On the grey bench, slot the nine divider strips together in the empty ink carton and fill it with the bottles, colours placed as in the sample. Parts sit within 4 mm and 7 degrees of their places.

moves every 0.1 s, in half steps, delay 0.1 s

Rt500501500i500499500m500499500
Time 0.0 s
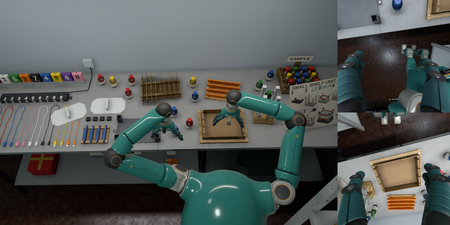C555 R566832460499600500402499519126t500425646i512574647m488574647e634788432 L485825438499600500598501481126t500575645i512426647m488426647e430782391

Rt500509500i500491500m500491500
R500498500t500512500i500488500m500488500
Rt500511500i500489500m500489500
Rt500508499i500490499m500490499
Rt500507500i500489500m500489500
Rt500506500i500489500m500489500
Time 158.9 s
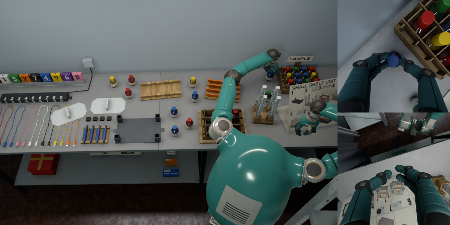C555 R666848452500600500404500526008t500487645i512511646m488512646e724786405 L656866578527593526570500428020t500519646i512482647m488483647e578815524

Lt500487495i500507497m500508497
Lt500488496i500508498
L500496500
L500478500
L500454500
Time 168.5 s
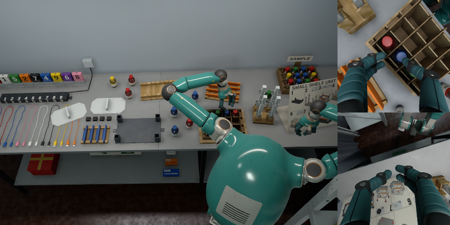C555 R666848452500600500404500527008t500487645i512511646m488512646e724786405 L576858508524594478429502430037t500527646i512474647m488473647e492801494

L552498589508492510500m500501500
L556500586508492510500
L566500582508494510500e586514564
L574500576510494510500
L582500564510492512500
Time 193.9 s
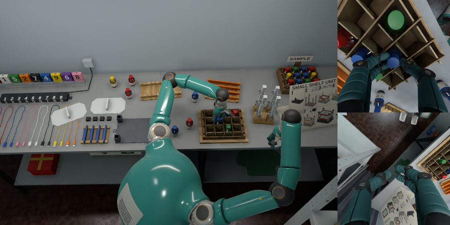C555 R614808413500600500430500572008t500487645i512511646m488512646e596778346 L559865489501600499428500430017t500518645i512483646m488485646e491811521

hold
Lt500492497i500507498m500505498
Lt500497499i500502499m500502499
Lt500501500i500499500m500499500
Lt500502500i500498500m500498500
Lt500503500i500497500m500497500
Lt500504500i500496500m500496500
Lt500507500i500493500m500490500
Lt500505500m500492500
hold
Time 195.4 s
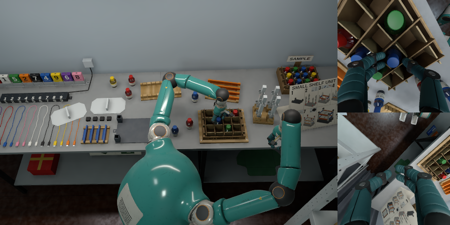C555 R614808413500600500430500572008t500487645i512511646m488512646e596778346 L559864488501600499428500430037t500527645i512473647m488474647e491810521

L432466502i500501500m500501500
L414478502i500501500
L404490503
L402496503500500502500
L404498503
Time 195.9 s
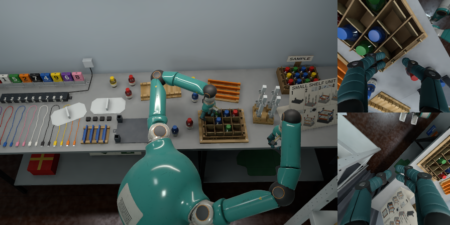C555 R614808413500600500430500572008t500487645i512511646m488512646e596778346 L540857489501600500428501430036t500527645i512474647m488474647e472805522

L414498502
L426500502
L446500503
L466500503
L484500502
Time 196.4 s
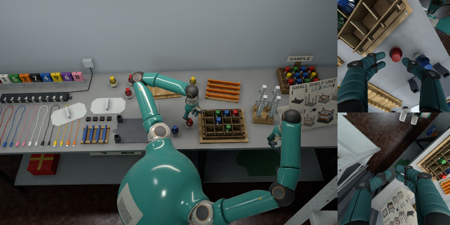C555 R614808412500600500430500572008t500487645i512511646m488512646e596778346 L518856490501600501428501430036t500527645i512474647m488474647e448801516

hold
hold
hold
hold
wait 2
L502520500
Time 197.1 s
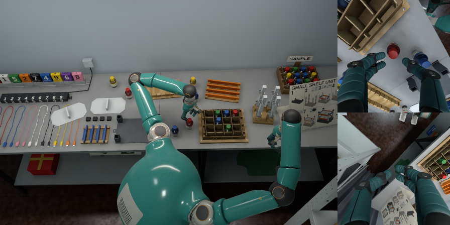C555 R614808413500600500430500572008t500487645i512511646m488512646e596778346 L516857490500600500428500430036t500527645i512474647m488474647e446801515

L502542502
L502546500
L500538500
L500522500500500500500
hold
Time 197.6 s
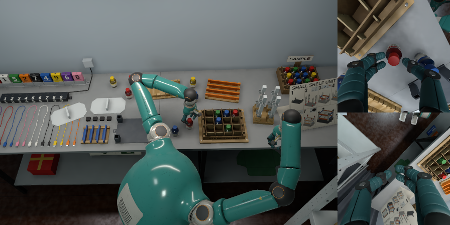C555 R614808413500600500430500572008t500487645i512511646m488512646e596778346 L516865490500600500428500430036t500527645i512474647m488474647e446802516

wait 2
Lt500495500i500505500m500505500
hold
Li500505500m500505500
Lt500495500i500505500m500505500
Lt500496500i500505500m500505500
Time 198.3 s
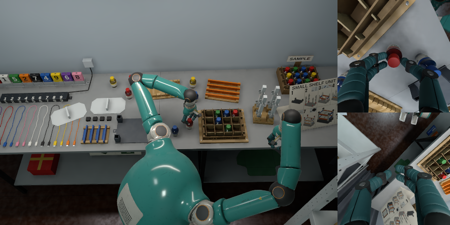C555 R614808413500600500430500572008t500487645i512511646m488512646e596778346 L516866490500600500428500430028t500523645i512478647m488479647e446802516

Lt500496500i500505500m500505500
Lt500501500i500505500m500505500
Li500505500m500505500
Li500500499m500505500
Lt500495499i500502499m500501499
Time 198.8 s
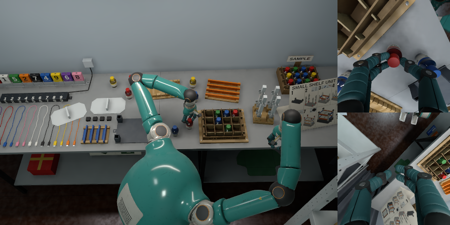C555 R614808413500600500430500572008t500487645i512511646m488512646e596778346 L516866490500600500428500430020t500522646i512484647m488484647e446802516

Lt500490497i500504498m500503498
Lt500488496i500507498m500505497
Lt500492497i500506498m500505498
Lt500493498
L500488500i500507498
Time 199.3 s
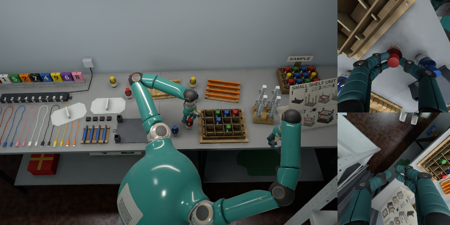C555 R614808413500600500430500572008t500487645i512511646m488512646e596778346 L516866490500600500428500430018t500519645i512484646m488485646e446802516

L500464500
L504438500t500492497
L508414498m500506498
L526410493t500491497i500508498
L554420487t500490497i500509497m500507498
